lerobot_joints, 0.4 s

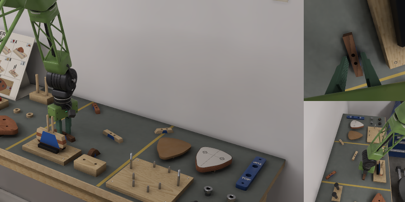R joints -14 44 117 0 19 -71, 743 176 8, 0 0 -100, -100 7 0, 32. Torso joints 684. Base. Camera -346 -1028 883, 74 53 -41, 60 -80 4
{"j1.pos": -14.5, "j2.pos": 43.9, "j3.pos": 117.2, "j4.pos": -0.3, "j5.pos": 18.9, "j6.pos": -71.3, "grip.pos": 30, "t1.pos": 684.0, "forward.pos": 0.0, "left.pos": 0.0, "turn_left.pos": 0.0}

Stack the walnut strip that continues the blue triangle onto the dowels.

{"j1.pos": -14.4, "j2.pos": 44.5, "j3.pos": 117.2, "j4.pos": -0.3, "j5.pos": 18.2, "j6.pos": -71.3, "grip.pos": 30, "t1.pos": 684.1, "forward.pos": -0.1, "left.pos": 0.1, "turn_left.pos": 0.0}
